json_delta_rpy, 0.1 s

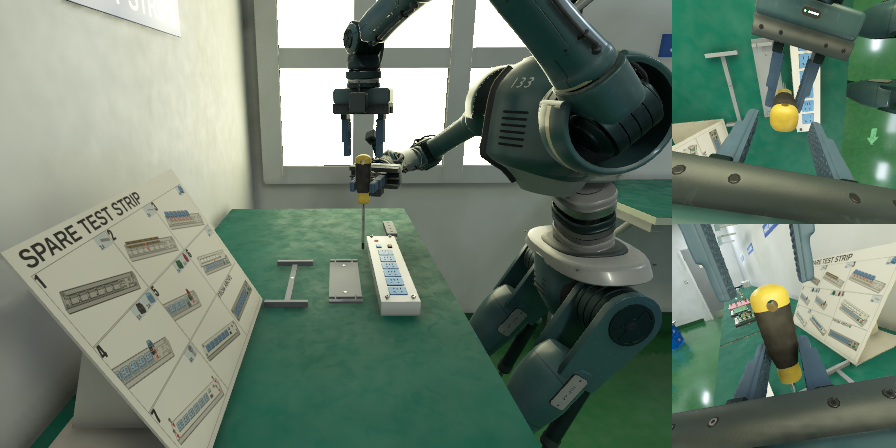R 400 -6 207, 34 94 -6, 94 -34 -1, 31. L 402 -1 281, -1 -1 -100, -95 32 1, 55. Base. Camera 453 887 402, 0 -96 -30, -100 0 0

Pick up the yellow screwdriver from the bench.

{"right": {"grip": 0.00}, "left": {"position": {"x": 0.2, "y": 0.1, "z": -11.0}, "rotation": {"roll": -0.1, "pitch": 0.0, "yaw": 0.2}}}
